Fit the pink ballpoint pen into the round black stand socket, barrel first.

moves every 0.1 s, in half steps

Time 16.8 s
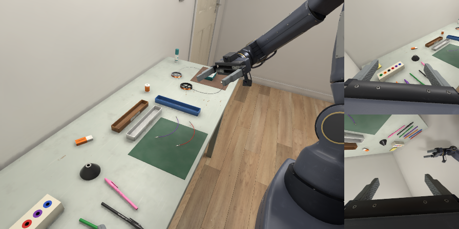C537 R535572394424525440551467421110e607498386 L467580277446528579584524548110e533494218

R502498498500500500460 L502498498
R491504491506496501460
R473512476516492500460
R451522461526486500500
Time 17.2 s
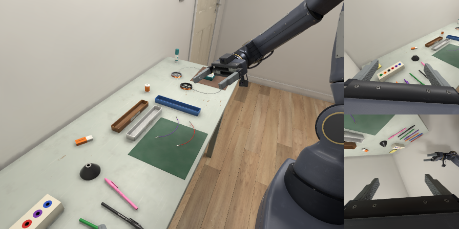C537 R531574391426529439554473421106e606498386 L467579277446528579584524548110e533494218

R437530448536478499500
R428534441540474500460
R426534441540472500460
R426536441538470500466
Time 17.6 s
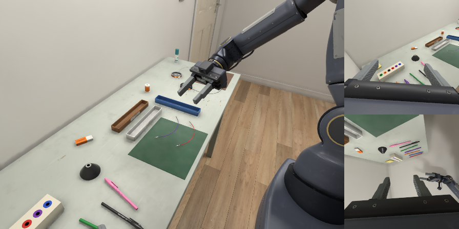C537 R515582379439548437570495429048e599498386 L467579277446528579584524548110e533494218

R430536441536470499500
R430536441536468501500
R430538441536466501500
R429540443532464501500
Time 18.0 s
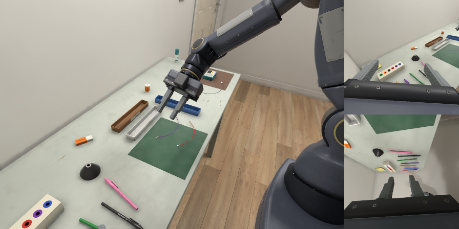C537 R499590366455564438585511449036e586501385 L467579277446528579584524548110e533494218

R430540441532460501500
R431542443533458499500
R435542444531456498500
R437544446529454498500
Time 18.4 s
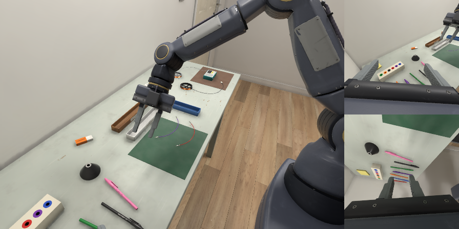C537 R484600354475578443597518484036e565508380 L467579277446528579584524548110e533494218

R441546449527452498500
R448546452523452497500
R454548457521450497500
R459548462519448495500
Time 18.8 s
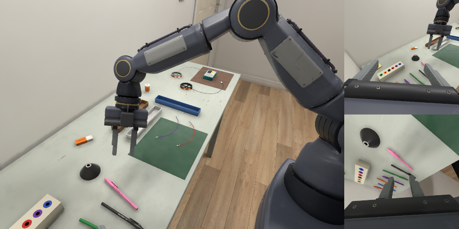C537 R473610344498588452596515524036e546520369 L467579277446528579584524548110e533494218

R467548465515448494500
R474550470513448494500
R482552473511446492500
R491548480507450491500
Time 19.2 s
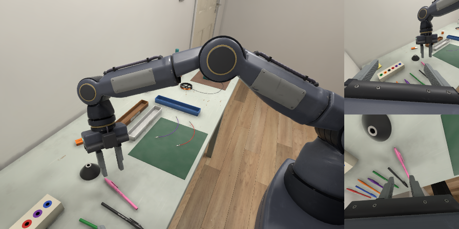C537 R467621337521591464580506560036e531540357 L467580277446528579584524549110e533494218

R500540488505458491500
R505532493503464492500
R507524497503474494500
R506514501501486496500
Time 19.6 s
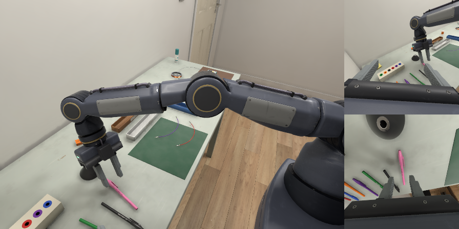C537 R467628336533590473563500577036e525557349 L467580277446528579584524548110e533494218

hold
R504500501
R504498501500500502500
hold
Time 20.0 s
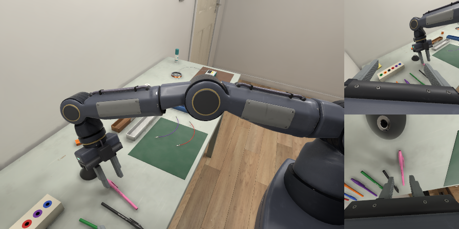C537 R468628336534590472563500578036e525559348 L467579277446528579584524548110e533494218

hold
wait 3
R506498501
hold
hold
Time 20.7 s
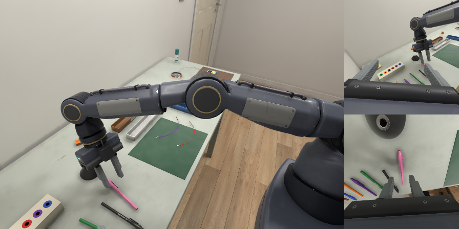C537 R468628336534590472563500578036e525558349 L467579277446528579584524548110e533494218

R504498501
R508508497
R513520494
R516528490
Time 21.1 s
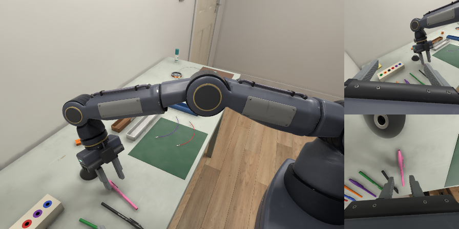C537 R469631335534590472563500578036e525556349 L467580277446528579584524548110e533494218

R516532490502498500500
R513528492
R511522494500500500500
R509514495
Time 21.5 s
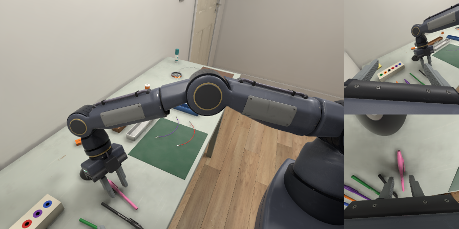C537 R471637333534590473562500578036e525556349 L467580277446528579584524548110e533494218

R508510497
hold
hold
hold
R502498500500500500464
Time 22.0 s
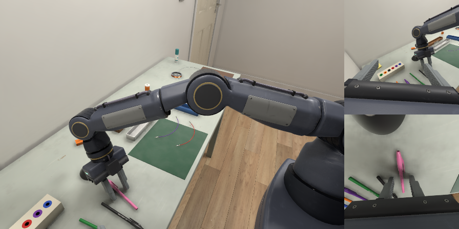C537 R472638333534590473562500578036e525556349 L467580277446528579584524548110e533494218

hold
hold
hold
hold
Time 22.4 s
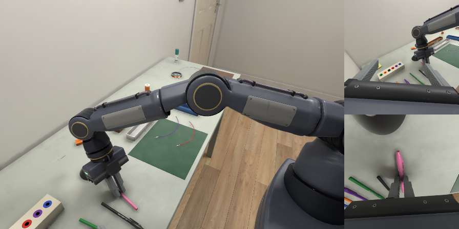C537 R472638333534590473562500578009e525556349 L467580277446528579584524548110e533494218

hold
hold
hold
R502478502501496504500
R499456504507492509500
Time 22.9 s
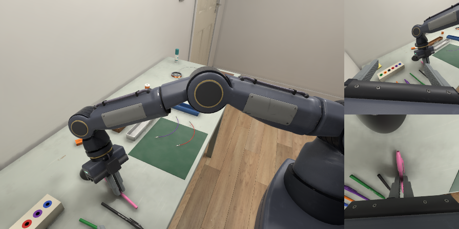C537 R472635333533591475561500579007e525555349 L467580277446528579584524548110e533494218

R493438509513482520500
R488434512520470529500
R484434516521464535500
R479438517519464537500
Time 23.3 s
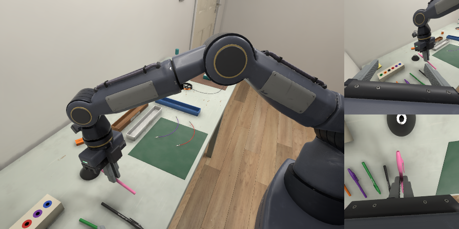C537 R468622335515599493542500591007e530535346 L467580277446528580584524548110e533494218

R475442521517464539500
R471446522514464540500
R470450524510466540500
R470454524506466539500
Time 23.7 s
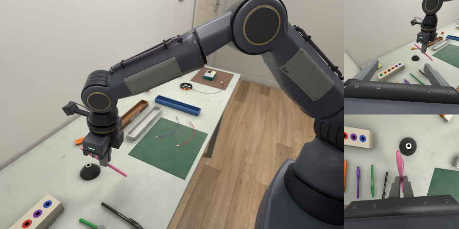C537 R462611340486599502517500599007e539519347 L467579277446528580584524548110e533494218

R468458524504466541500
R466460523502466543500
R467466521500464542500
R468472524498464542500
